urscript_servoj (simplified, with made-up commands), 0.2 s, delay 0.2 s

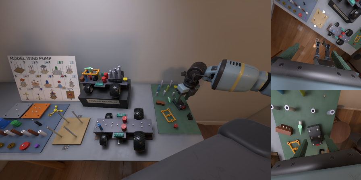R joints 107 74 -93 105 -95 79 -147, 454 -433 68, 0 0 -100, -4 -100 0, 58. L joints 158 46 -84 105 -50 114 -110, 367 225 464, 0 0 -100, 0 -100 0, 110. Torso joints 407. Base. Head -20 45. Camera 190 -28 535, 67 -24 -71, -34 -94 0
right: servoj([1.8721, 1.2941, -1.6264, 1.8271, -1.6651, 1.3786, -2.5581])
right: rq_move(120)
left: servoj([2.7507, 0.8068, -1.4614, 1.8369, -0.8743, 1.9981, -1.9248])
left: rq_move(0)
set_torso([0.407])
set_base([0.000, 0.000, 0.0000])
set_head([-0.3483, 0.7848])

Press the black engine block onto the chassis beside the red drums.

right: servoj([1.8549, 1.2792, -1.6335, 1.8204, -1.6839, 1.3639, -2.5537])
